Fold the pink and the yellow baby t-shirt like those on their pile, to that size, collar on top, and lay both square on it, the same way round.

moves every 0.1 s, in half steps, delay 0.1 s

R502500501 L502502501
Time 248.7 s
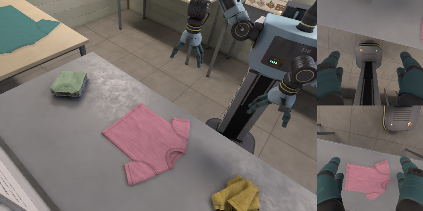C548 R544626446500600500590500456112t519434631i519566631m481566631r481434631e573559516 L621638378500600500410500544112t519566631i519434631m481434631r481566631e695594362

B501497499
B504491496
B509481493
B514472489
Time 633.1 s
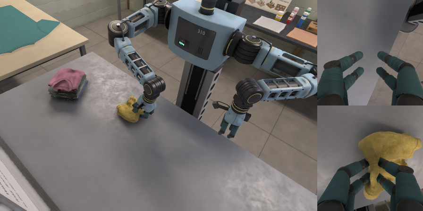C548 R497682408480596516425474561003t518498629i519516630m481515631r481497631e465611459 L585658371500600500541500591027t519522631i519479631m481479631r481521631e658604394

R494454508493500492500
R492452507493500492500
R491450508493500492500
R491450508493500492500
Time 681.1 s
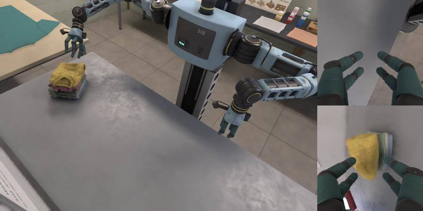C548 R397660485493560420506580560054t518465631i519535631m481535631r481466631e465599560 L584658371500600500541500591027t519522631i519479631m481479631r481521631e657604394

R505538497483500502500
R504532495486500501500
R505524497490500502500
hold
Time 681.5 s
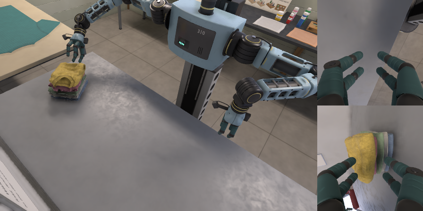C548 R398665484492552415505585552054t518465631i519535631m481535631r481466631e464602559 L584658371500600500541500591027t519522631i519479631m481479631r481521631e657604394

R503508500
hold
hold
hold
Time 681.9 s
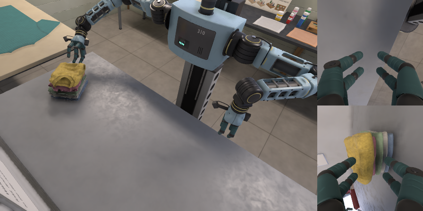C548 R398667483492550414505587549054t518465631i519535631m481535631r481466631e463603559 L584658371500600500541500591027t519522631i519479631m481479631r481521631e657604394

R500502497
R502502494
R500504490
R500504484
R499506479
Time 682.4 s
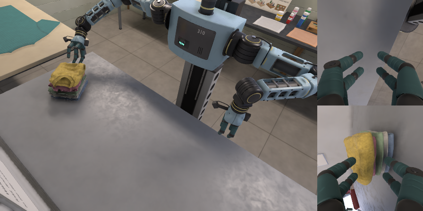C548 R398667483492550414505587550054t518465631i519535631m481535631r481466631e463603559 L584658371500600500541500591027t519522631i519479631m481479631r481521631e657604394

R500506474
R500508472
R500508472
R498508470
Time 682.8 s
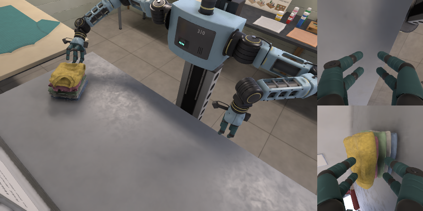C548 R398668479492550414505587550054t518465631i519535631m481535631r481466631e462603557 L584658371500600500541500591027t519522631i519479631m481479631r481521631e657604394

R500506472
R500506474
R500506477500502500500
R500504482
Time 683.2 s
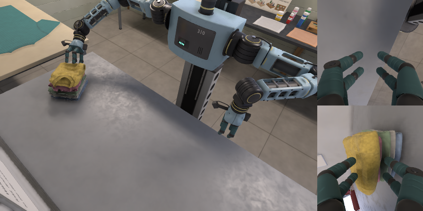C548 R398669474492550414505587550054t518465631i519535631m481535631r481466631e460604556 L584658371500600500541500591027t519522631i519479631m481479631r481521631e657604394

R500504487
hold
R500502497500500500500
hold
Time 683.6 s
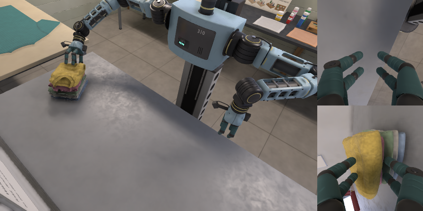C548 R397669472491550414505587550054t518465631i519535631m481535631r481466631e459604555 L584658371500600500541500591027t519522631i519479631m481479631r481521631e657604394

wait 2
Rt500505500i500495500m500495500r500505500
hold
Rt500505500i500495500m500495500r500505500
Rt500505500i500495500m500495500r500505500
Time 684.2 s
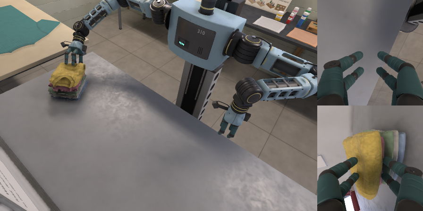C548 R397669472491550414505587550046t518469631i519531631m481531631r481469631e459604554 L584658371500600500541500591027t519522631i519479631m481479631r481521631e657604394

Rt500505500i500495500m500495500r500505500
Rt500504500i500495500m500495500r500505500
Rt500504500i500495500m500495500r500505500
Rt500504500i500495500m500495500r500505500
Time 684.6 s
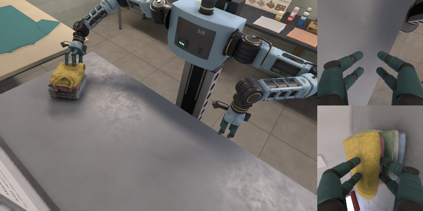C548 R397669472491550414505587550036t518474631i519526631m481526631r481474631e459604554 L584658371500600500541500591027t519522631i519479631m481479631r481521631e657604394

Rt500504500i500495500m500495500r500505500
Rt500504500i500495500m500495500r500505500
Rt500504500i500495500m500495500r500505500
Rt500504500i500495500m500495500r500505500
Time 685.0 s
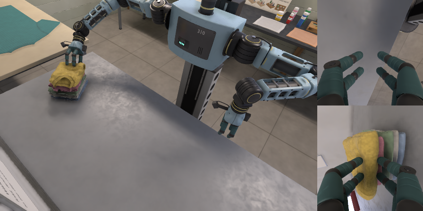C548 R397669472491550414505587550025t518479631i519521631m481520631r481480631e459604554 L584658371500600500541500591027t519522631i519479631m481479631r481521631e657604394

Rt500504500i500495500m500495500r500505500
Rt500504500i500495500m500495500r500505500
Rt500504500i500495500m500495500r500505500
Rt500504500i500495500m500495500r500505500
